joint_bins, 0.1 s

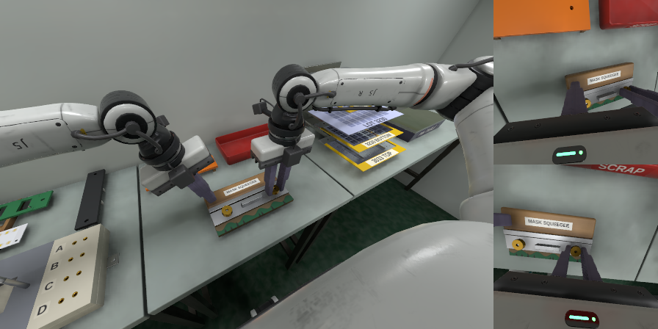R joints 107 58 -99 125 -79 90 -113, 362 -226 48, 0 0 -100, -1 -100 0, 26. L joints 101 17 -96 99 -77 67 -98, 414 -61 44, 1 -32 -95, 3 -95 32, 0. Torso joints 229. Base. Camera 143 -36 403, 65 -32 -69, -44 -90 0

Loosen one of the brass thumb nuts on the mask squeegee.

127 128 129 129 127 128 83 39 128 128 128 128 128 128 128 0 128 128 128 128
